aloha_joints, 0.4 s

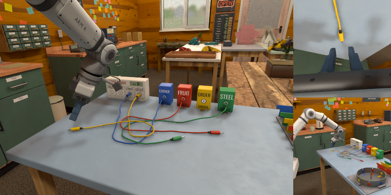R joints -24 41 85 29 70 -129, 537 317 61, -37 33 -87, -66 -76 -1, 26. Torso joints 383. Camera 290 -189 312, 72 59 -37, 62 -78 -4
[-0.410, 0.711, 1.491, 0.498, 1.218, -2.260, 0.23, 0.383]

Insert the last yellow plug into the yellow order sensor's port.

[-0.411, 0.727, 1.490, 0.500, 1.210, -2.275, 0.23, 0.383]
